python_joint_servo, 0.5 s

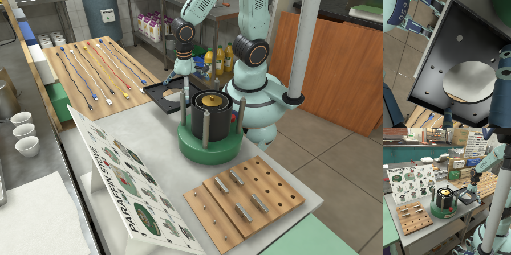R joints 12 -6 138 2 41 -13, 252 -56 79, -5 0 -100, 100 0 -5, 142, tips 0 -109 127, 87 53 136, -89 54 135. Torso joints 216. Base. Camera 740 706 627, -43 -64 -64, -83 56 0
arm.servo_j([0.203, -0.101, 2.411, 0.041, 0.711, -0.234])
arm.gripper.move(0.142)
arm.move_thumb(0.000, -0.109, 0.127)
arm.move_index(0.087, 0.053, 0.136)
arm.move_middle(-0.089, 0.054, 0.135)
torso.move(0.216)
base.move(0.000, 0.000, 0.000)

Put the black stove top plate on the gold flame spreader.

arm.servo_j([0.132, -0.303, 2.206, 0.017, 1.132, -0.126])
arm.move_index(0.108, 0.054, 0.112)
arm.move_middle(-0.109, 0.054, 0.112)
